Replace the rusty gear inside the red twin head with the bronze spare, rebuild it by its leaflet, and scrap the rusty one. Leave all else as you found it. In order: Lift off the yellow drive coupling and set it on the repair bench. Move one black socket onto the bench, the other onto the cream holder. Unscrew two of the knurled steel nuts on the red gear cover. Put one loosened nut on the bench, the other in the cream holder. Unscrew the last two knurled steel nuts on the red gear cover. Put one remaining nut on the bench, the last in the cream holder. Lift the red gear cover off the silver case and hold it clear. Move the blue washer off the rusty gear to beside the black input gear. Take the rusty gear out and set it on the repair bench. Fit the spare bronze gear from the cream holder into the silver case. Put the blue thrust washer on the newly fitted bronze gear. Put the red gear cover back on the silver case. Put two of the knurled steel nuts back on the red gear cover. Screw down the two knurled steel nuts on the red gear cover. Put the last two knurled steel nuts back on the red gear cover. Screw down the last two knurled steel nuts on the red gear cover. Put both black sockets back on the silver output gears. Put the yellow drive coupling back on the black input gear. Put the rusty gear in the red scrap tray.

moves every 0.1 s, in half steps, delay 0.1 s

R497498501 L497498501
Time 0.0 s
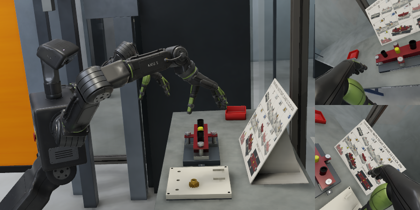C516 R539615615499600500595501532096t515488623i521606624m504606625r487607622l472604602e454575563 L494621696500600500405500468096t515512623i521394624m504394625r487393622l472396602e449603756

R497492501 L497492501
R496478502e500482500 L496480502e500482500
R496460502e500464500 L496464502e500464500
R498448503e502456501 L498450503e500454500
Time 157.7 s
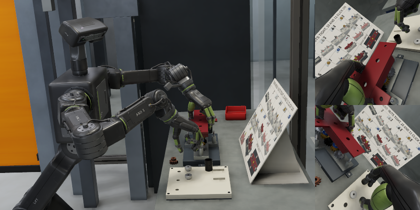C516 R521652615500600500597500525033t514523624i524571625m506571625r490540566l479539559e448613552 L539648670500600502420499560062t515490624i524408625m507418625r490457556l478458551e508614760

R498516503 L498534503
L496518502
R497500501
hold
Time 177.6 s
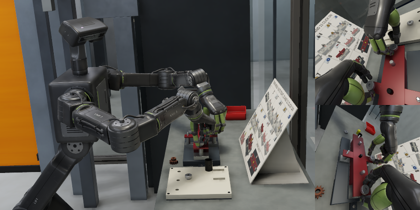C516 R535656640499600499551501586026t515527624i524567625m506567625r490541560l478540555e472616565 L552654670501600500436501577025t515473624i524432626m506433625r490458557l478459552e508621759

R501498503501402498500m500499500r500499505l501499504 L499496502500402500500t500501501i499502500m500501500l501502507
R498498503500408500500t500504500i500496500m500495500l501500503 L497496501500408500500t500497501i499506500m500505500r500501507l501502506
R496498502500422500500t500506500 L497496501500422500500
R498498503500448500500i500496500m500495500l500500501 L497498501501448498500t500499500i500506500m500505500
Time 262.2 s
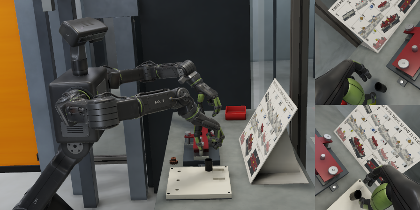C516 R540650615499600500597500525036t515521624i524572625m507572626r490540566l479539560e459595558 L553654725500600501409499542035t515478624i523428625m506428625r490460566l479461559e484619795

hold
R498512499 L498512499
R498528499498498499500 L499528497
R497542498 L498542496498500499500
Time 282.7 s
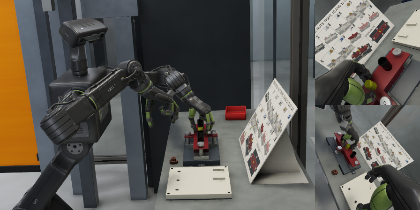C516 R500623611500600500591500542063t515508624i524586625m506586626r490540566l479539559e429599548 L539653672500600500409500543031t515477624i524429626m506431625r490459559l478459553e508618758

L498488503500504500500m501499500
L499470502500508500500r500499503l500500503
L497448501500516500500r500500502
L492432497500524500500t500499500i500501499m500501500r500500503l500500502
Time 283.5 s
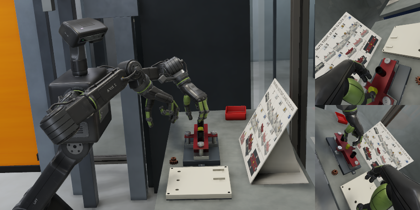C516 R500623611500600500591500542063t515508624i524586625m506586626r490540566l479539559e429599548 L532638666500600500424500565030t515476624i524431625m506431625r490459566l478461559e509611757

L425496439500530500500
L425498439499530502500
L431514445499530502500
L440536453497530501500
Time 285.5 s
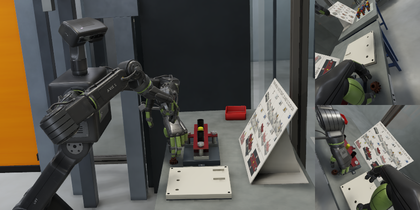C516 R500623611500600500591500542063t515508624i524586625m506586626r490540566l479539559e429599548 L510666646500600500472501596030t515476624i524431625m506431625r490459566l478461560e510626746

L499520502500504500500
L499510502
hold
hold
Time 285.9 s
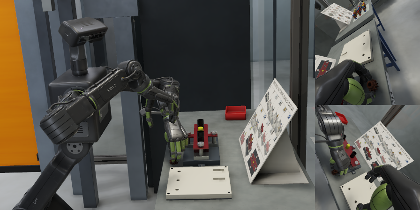C516 R500623611500600500591500542063t515508624i524586625m506586626r490540566l479539559e429599548 L510670646500600500475500597030t515476624i524431625m506431625r490459566l478461560e509629746

L499498502t500493500i500506500m500506500
Lt500498500i499500500m500501500
Lt500493499i499502500m500503500r500500499l501500499
Lt500496500i500504500m500504500r500501500l501500500
Li501504500
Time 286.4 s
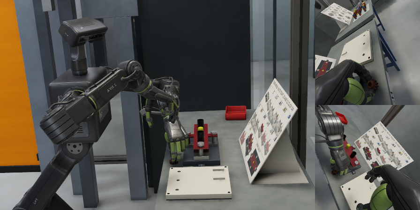C516 R500623611500600500591500542063t515508624i524586625m506586626r490540566l479539559e429599548 L510670646500600500475500597021t515470624i523433625m506434625r490459566l479461559e509629746

Lt500498500i500504500m500505500
L498498503t500497500i500504500m500504500
Li500504500r500499500
Lt500496499i500501499m500501499r500499499
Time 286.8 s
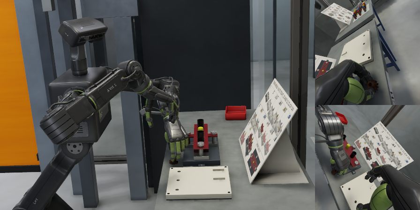C516 R500623611500600500591500542063t515508624i524586625m506586626r490540566l479539559e429599548 L510670646500600500475500597014t515468624i524438626m506440625r490460566l479461559e509629746

Lt501491497i499503498m500503498r500500497l500500498
Lt501487495i499505498m499505497r500500497
Lt501488496i499506498r500500497l500500497
Li499507498r500500497
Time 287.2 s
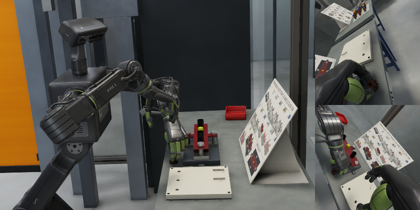C516 R500623611500600500591500542063t515508624i524586625m506586626r490540566l479539559e429599548 L510670646500600500475500597011t515465623i524437625m506441624r490460563l479461557e509629747

Lr500500497l501500498
Li498508498r500500497l501499498
Lt501494499i499506499m501502500r500500497l500499498
Lt501493498l500500498
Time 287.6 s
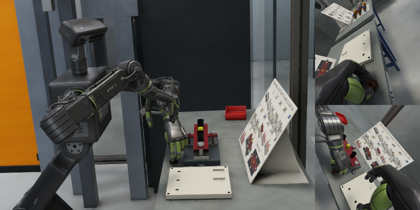C516 R500623611500600500591500542063t515508624i524586625m506586626r490540566l479539559e429599548 L510670646500600500475500597011t515465623i524438625m506441624r491460560l479460555e509629747

Lr500499497l500500498
Li499505498m500502499l500499498
hold
L498500503
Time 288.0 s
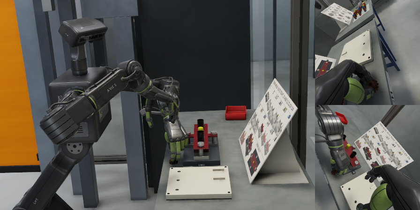C516 R500623611500600500591500542063t515508624i524586625m506586626r490540566l479539559e429599548 L510670646500600500475500597011t515466624i524438625m506441625r491459557l479459552e509629747

Lr499499499l500499499
hold
hold
L498478503500496500500r500498500
L499456502500490500500
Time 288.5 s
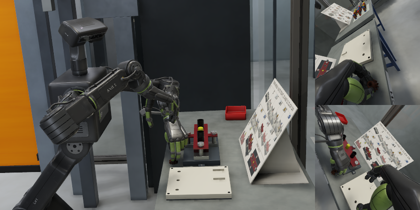C516 R500623611500600500591500542063t515508624i524586625m506586626r490540566l479539559e429599548 L510670647500600500475501597011t515466624i524438625m506441624r490458556l478458551e509629747

L499430502500484500500
L499412502500480500500
L499402502501478498500t501490497i499506498m500503499
L501398503501476498500t501489496i499507498
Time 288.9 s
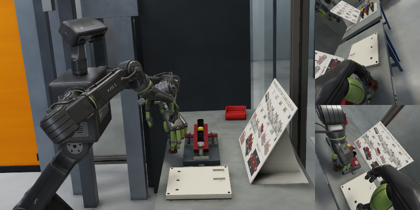C516 R500623611500600500591500542063t515508624i524586625m506586626r490540566l479539559e429599548 L510656647500600499464501593011t515466624i524438625m506441624r490457556l478458551e511622745

L510402518500472500500t501488496m500504498e505434496
L519416536500470500500
L534448561500472500500i498508498
L547480581500474500500t502489497
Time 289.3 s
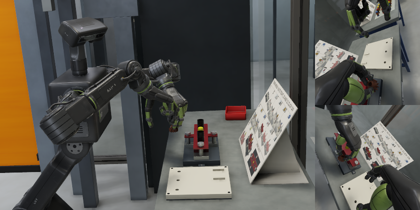C516 R500623610500600500591500542063t515508624i524586625m506586626r490540566l479539559e429599548 L512636650501600500446500584010t515465623i524438625m506441624r490457556l478458551e511608745

L552496592500476500500
L551498591500476500500
L550498588500476500500
L550498588502476501500
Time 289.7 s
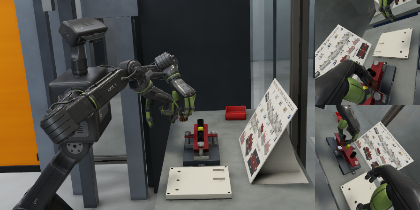C516 R500623611500600500591500542063t515508624i524586625m506586626r490540566l479539559e429599548 L523634669500600499431501572011t515465624i524438625m506441624r490457556l478458551e508609761

L552498589502476501500e471498562
L552498592501476498500e468500563
L551498591501476498500e467504557
L551498591500476500500e469502547
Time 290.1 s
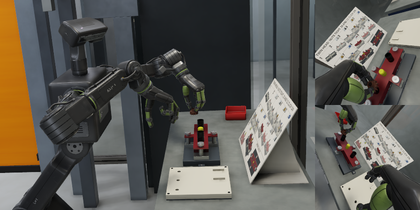C516 R500622611500600500591500542063t515508624i524586625m506586626r490540566l479539559e429599548 L537634691500600500417500556011t515465624i524438625m506441624r490457556l478458551e500610778

L552498589500476500500e471500541
L552496589501474498500
L550498588501474498500
L550498588500476500500
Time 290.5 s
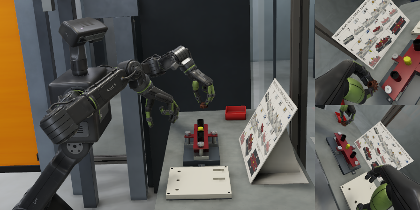C516 R500623611500600500591500542063t515508624i524586625m506586626r490540566l479539559e429599548 L547634708500600500409500542011t515465624i524438625m506441624r490457556l478458551e495610785

L552498589500476500500m500503499
L550498588501476498500
L552498589501476498500
L552496589500476500500
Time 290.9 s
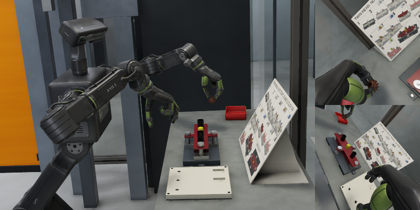C516 R500623611500600500591500542063t515508624i524586625m506586626r490540566l479539559e429599548 L559634727500600500403500524011t515465624i524438625m507441624r490457556l478458551e490611791

L550496588500476500500e493494510
L550498588501476498500e497494505
L550496588501474498500e499494497
L550496588501474498500e506496494
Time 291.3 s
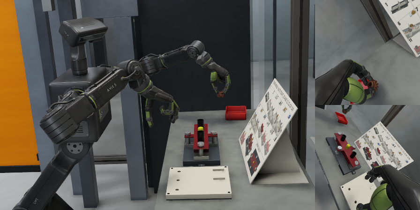C516 R500623611500600500591500542063t515508624i524586625m506586626r490540566l479539559e429599548 L570634747500600500400500506011t515465624i524438625m507441624r490457556l478458551e488610792

L550496588501476498500e512494489
L550500585503476499500e515494484
L543514573501478498500e514498485
L534530558501480498500
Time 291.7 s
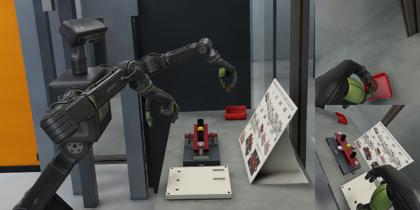C516 R500623611500600500591500542063t515508624i524586625m506586626r490540566l479539559e429599548 L582634766499600500401499487011t515465624i524438625m507441624r490457556l478458551e490609790

L519536534501486498500
L505532510501492498500
L497518501
hold
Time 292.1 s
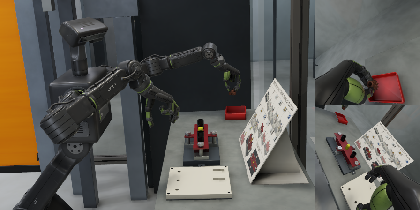C516 R500623611500600500591500542063t515508624i524586625m506586626r490540566l479539559e429599548 L587641775500600500403500476011t515465624i524438625m507441624r490457556l478458551e491611789

hold
L498498499
L500500500
L512508500
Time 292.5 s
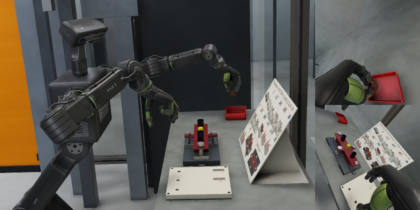C516 R500623611500600500591500542063t515508624i524586625m506586626r490540566l479539559e429599548 L587642774500600500403500476011t515465624i524438625m507441624r490457556l478458551e491612789

L521522501
L518548502
L509570501
L502576501500500500500
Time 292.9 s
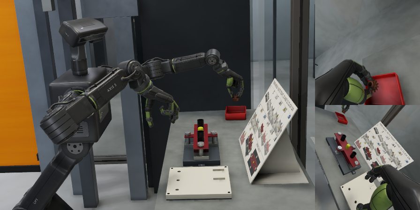C516 R500623611500600500591500542063t515508624i524586625m506586626r490540566l479539559e429599548 L591653775500600500403500476011t515465624i524438625m507441624r490457556l478458551e493616786

L500570500t500489496m500502500
R497498501 L498554499
L497536498
L498524499m499504498
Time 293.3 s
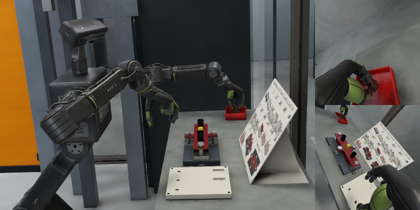C516 R500623611500600500591500542063t515508624i524586625m506586626r490540566l479539559e429599548 L591665775500600500403500476011t514465623i524438625m507440625r490457556l478458551e493620786

L497518501
L497508501
Lt502492498i499507498m500503499
Lt501497499i500502499m500501500
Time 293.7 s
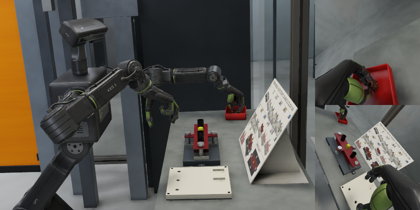C516 R500623611500600500591500542063t515508624i524586625m506586626r490540566l479539559e429599548 L591669775500600500403500476010t514465623i524438625m506441625r490457556l478458551e493622786

Lt500501500i500499500m500499500
Lt500503500i500496500m500496500
L498498499t500504500i500495500m500494500
Lt500508500i500493500m500492500r500502503l501502502
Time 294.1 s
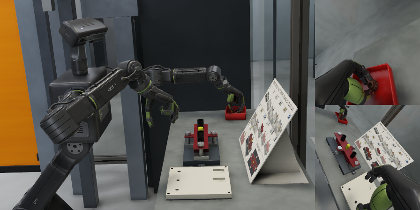C516 R500623611500600500591500542063t515508624i524586625m506586626r490540566l479539559e429599548 L591669775500600500403500476016t514468624i524435625m506438625r490457556l478458551e493622786

Lt501507500i500497500r500501503l500501503
Lr500502506l501502505
Lr500501504l500501503
hold
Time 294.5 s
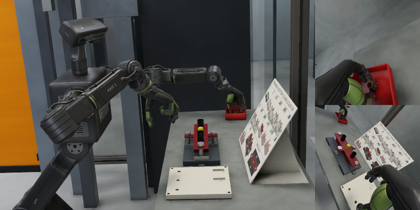C516 R500623611500600500591500542063t515508624i524586625m506586626r490540566l479539559e429599548 L591669775500600500403500476028t515475624i524431625m506431625r490459561l479460555e493622786

Lr500500502l500500502
Lt500500501r500500502
Lr500500502
Lr500500502l500500502
hold
Lr500501501
L497496498r500501501
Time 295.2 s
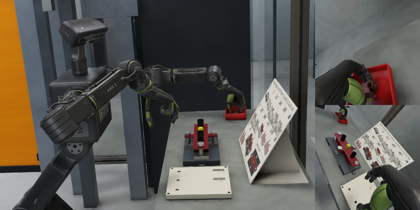C516 R500623611500600500591500542063t515508624i524586625m506586626r490540566l479539559e429599548 L591669775500600500403500476029t515475625i524431625m506431625r490459565l478460559e493622786

hold
hold
hold
L496478499e501486503
L493456500e495476508
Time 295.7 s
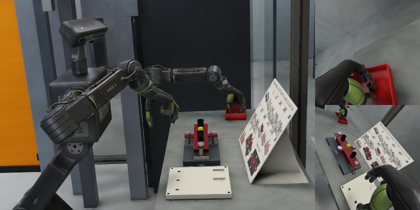C516 R500623611500600500591500542063t515508624i524586625m506586626r490540566l479539559e429599548 L591668774500600500403500476029t515475625i524431625m506431625r490460566l478460559e493622786

L488430500
L479414499
L466406494
L449412490t500506500i500494500m501494500
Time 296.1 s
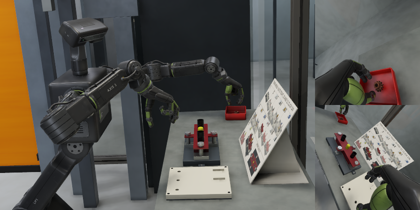C516 R500623611500600500591500542063t515508624i524586625m506586626r490540566l479539559e429599548 L589655774500600500403500476029t515475625i524431625m506431625r490460566l478460559e491616789

L431426486t500518500i500483500m501482500
L417440481t500526500i500474500m500474500
L411446480497502501500m500480500
L409448479e452478533
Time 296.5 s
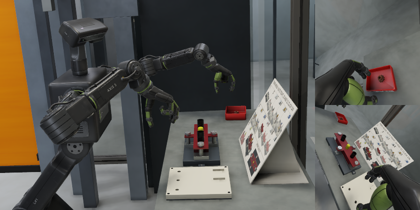C516 R500623611500600500591500542063t515508624i524586625m506586626r490540566l479539559e429599548 L575639771500600501403501476061t515491625i524415626m507414625r490460566l478460559e483612796

L414452477499500502500
L424458481
L442468486
L459478490
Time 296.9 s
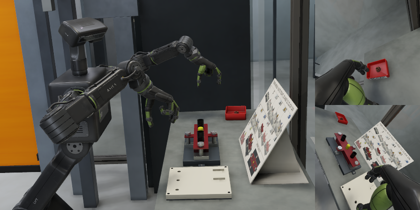C516 R500623611500600500591500542063t515508624i524586625m506586626r490540566l479539559e429599548 L557628767501600500403501476083t515502625i524404625m506404625r490460566l478460559e474608803

L479488496
hold
L498498499
hold
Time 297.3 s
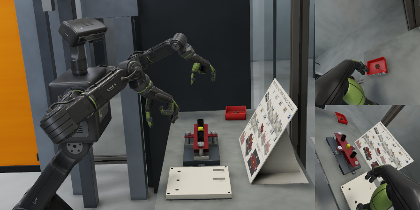C516 R500623611500600500591500542063t515508624i524586625m506586626r490540566l479539559e429599548 L551626766500600500403500476083t515502625i524404625m506404625r490460566l478460559e472608804

hold
hold
hold
hold
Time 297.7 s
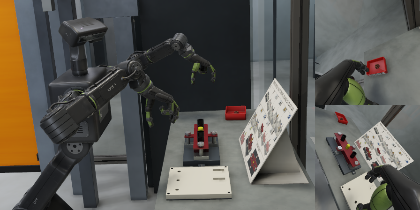C516 R500623611500600500591500542063t515508624i524586625m506586626r490540566l479539559e429599548 L551626765500600500403500476083t515502625i524404625m506404625r490460566l478460559e472608804

hold
hold
hold
hold
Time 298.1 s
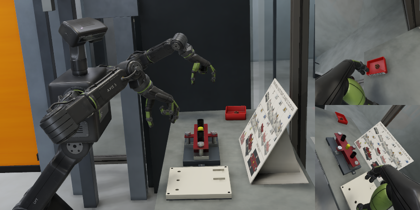C516 R500623611500600500591500542063t515508624i524586625m506586626r490540566l479539559e429599548 L551626765500600500403500476083t515502625i524404625m506404625r490460566l478460559e472608804

done
